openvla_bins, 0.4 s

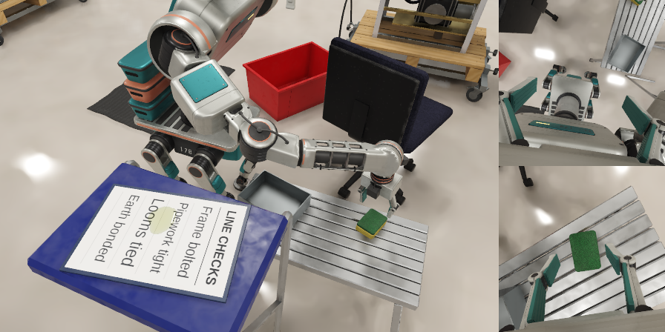R 406 124 1232, 19 55 81, 74 46 -48, 84. L 149 -499 1157, 0 72 69, -40 64 -66, 144. Camera 1556, 0 -72 -69

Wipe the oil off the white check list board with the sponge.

128 146 140 128 132 132 149 128 128 128 128 128 128 255
